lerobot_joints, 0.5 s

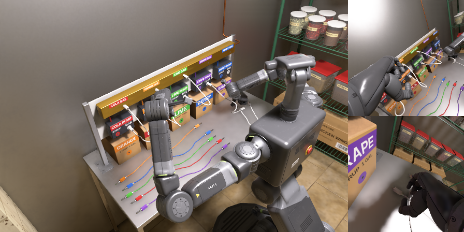R joints 94 44 -115 99 64 -98 162, 479 -331 38, 20 -3 -98, -16 -99 0, 18, tips 17 24 106, 17 70 108, 6 44 75, -10 40 66, -21 39 59. L joints 94 88 -41 111 124 -75 8, 333 312 457, 21 -43 -88, -78 46 -41, 18, tips 17 -24 106, 17 -70 107, 6 -43 74, -10 -41 66, -21 -39 59. Torso joints 310. Base. Camera -333 810 1103, 61 -46 -64, -64 -76 -6
{"right_j1.pos": 94.3, "right_j2.pos": 44.0, "right_j3.pos": -114.7, "right_j4.pos": 99.3, "right_j5.pos": 64.0, "right_j6.pos": -97.6, "right_j7.pos": 162.1, "right_grip.pos": 18, "right_thumb_x.pos": 17.1, "right_thumb_y.pos": 24.1, "right_thumb_z.pos": 106.4, "right_index_x.pos": 17.2, "right_index_y.pos": 69.8, "right_index_z.pos": 107.6, "right_middle_x.pos": 5.7, "right_middle_y.pos": 43.6, "right_middle_z.pos": 74.7, "right_ring_x.pos": -9.8, "right_ring_y.pos": 40.2, "right_ring_z.pos": 66.0, "right_little_x.pos": -20.9, "right_little_y.pos": 39.3, "right_little_z.pos": 59.2, "left_j1.pos": 93.8, "left_j2.pos": 87.9, "left_j3.pos": -40.6, "left_j4.pos": 110.9, "left_j5.pos": 123.8, "left_j6.pos": -74.7, "left_j7.pos": 8.2, "left_grip.pos": 19, "left_thumb_x.pos": 17.0, "left_thumb_y.pos": -23.5, "left_thumb_z.pos": 106.4, "left_index_x.pos": 16.9, "left_index_y.pos": -69.7, "left_index_z.pos": 107.3, "left_middle_x.pos": 6.4, "left_middle_y.pos": -43.5, "left_middle_z.pos": 74.1, "left_ring_x.pos": -10.2, "left_ring_y.pos": -40.6, "left_ring_z.pos": 65.8, "left_little_x.pos": -21.1, "left_little_y.pos": -39.2, "left_little_z.pos": 59.3, "t1.pos": 310.1, "forward.pos": 0.0, "left.pos": 0.0, "turn_left.pos": 0.0}

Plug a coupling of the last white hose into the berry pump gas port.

{"right_j1.pos": 91.7, "right_j2.pos": 41.2, "right_j3.pos": -115.6, "right_j4.pos": 89.7, "right_j5.pos": 68.3, "right_j6.pos": -94.9, "right_j7.pos": 156.3, "right_grip.pos": 18, "right_thumb_x.pos": 17.1, "right_thumb_y.pos": 23.7, "right_thumb_z.pos": 106.5, "right_index_x.pos": 17.0, "right_index_y.pos": 70.5, "right_index_z.pos": 107.5, "right_middle_x.pos": 5.7, "right_middle_y.pos": 43.6, "right_middle_z.pos": 74.6, "right_ring_x.pos": -9.9, "right_ring_y.pos": 40.2, "right_ring_z.pos": 65.8, "right_little_x.pos": -21.4, "right_little_y.pos": 39.5, "right_little_z.pos": 58.9, "left_j1.pos": 93.8, "left_j2.pos": 87.9, "left_j3.pos": -40.6, "left_j4.pos": 110.9, "left_j5.pos": 123.8, "left_j6.pos": -74.7, "left_j7.pos": 8.2, "left_grip.pos": 19, "left_thumb_x.pos": 16.2, "left_thumb_y.pos": -23.6, "left_thumb_z.pos": 106.6, "left_index_x.pos": 17.0, "left_index_y.pos": -70.3, "left_index_z.pos": 108.0, "left_middle_x.pos": 6.4, "left_middle_y.pos": -43.6, "left_middle_z.pos": 73.7, "left_ring_x.pos": -10.2, "left_ring_y.pos": -40.6, "left_ring_z.pos": 65.7, "left_little_x.pos": -21.1, "left_little_y.pos": -39.3, "left_little_z.pos": 58.8, "t1.pos": 310.2, "forward.pos": 0.0, "left.pos": 0.0, "turn_left.pos": 0.0}
